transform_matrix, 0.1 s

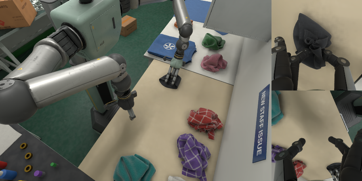R 383 -244 945, 2 -1 -100, -87 50 -2, 59, tips 0 -39 145, 23 100 132, 0 38 147, -23 103 129. L 474 198 807, 1 -31 -95, -4 95 -31, 2, tips 0 13 143, 23 -86 142, 0 -7 142, -23 -79 145. Base. Camera 608 -506 1592, -32 49 -81, 87 49 -4
right matrix: -0.500 -0.866 0.024 0.383 -0.866 0.500 -0.005 -0.244 -0.007 -0.023 -1.000 0.945; gripper: 0.059; thumb: 0.000 -0.039 0.145; index: 0.023 0.100 0.132; middle: 0.000 0.038 0.147; ring: -0.023 0.103 0.129
left matrix: -0.999 -0.040 0.009 0.474 -0.041 0.951 -0.306 0.198 0.003 -0.306 -0.952 0.807; gripper: 0.002; thumb: 0.000 0.013 0.143; index: 0.023 -0.086 0.142; middle: 0.000 -0.007 0.142; ring: -0.023 -0.079 0.145
base: 0.000 0.000 0.000

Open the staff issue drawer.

right matrix: -0.500 -0.866 0.024 0.383 -0.866 0.500 -0.004 -0.245 -0.009 -0.023 -1.000 0.945; gripper: 0.060; index: 0.023 0.103 0.128
left matrix: -0.999 -0.041 0.008 0.474 -0.041 0.971 -0.237 0.192 0.002 -0.237 -0.972 0.828; gripper: 0.000; thumb: 0.000 -0.005 0.134; index: 0.023 -0.089 0.139; middle: 0.000 0.017 0.129; ring: -0.023 -0.078 0.145
